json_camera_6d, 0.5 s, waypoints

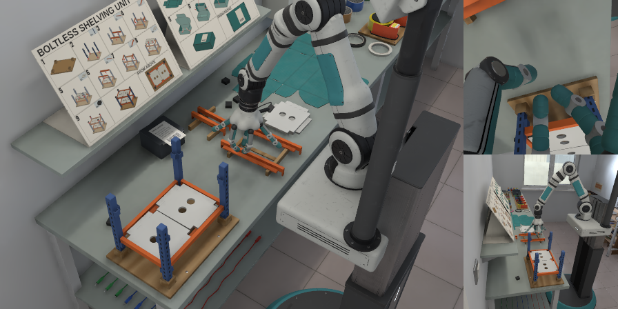R 35 -28 1837, -10 79 60, -30 55 -78, 24, tips 0 -20 146, 112 -36 130, 11 16 146, -12 16 147, -110 -36 132. Base. Camera 1417, 1 -72 -70
{"arm": {"position": [0.035, -0.028, 1.837], "rotation": [0.948, 0.260, -0.181, -0.300, 0.549, -0.780], "gripper": 0.024, "thumb": [0.000, -0.020, 0.146], "index": [0.112, -0.036, 0.130], "middle": [0.011, 0.016, 0.146], "ring": [-0.012, 0.016, 0.147], "little": [-0.110, -0.036, 0.132]}, "base": [0.000, 0.000, 0.000]}

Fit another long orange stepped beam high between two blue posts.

{"arm": {"position": [0.071, -0.020, 1.960], "rotation": [0.836, 0.386, -0.390, -0.543, 0.489, -0.682], "gripper": 0.024, "thumb": [0.000, -0.019, 0.145], "index": [0.114, -0.037, 0.129], "middle": [0.011, 0.016, 0.146], "ring": [-0.012, 0.016, 0.147], "little": [-0.114, -0.037, 0.128]}, "base": [0.000, 0.000, 0.000]}
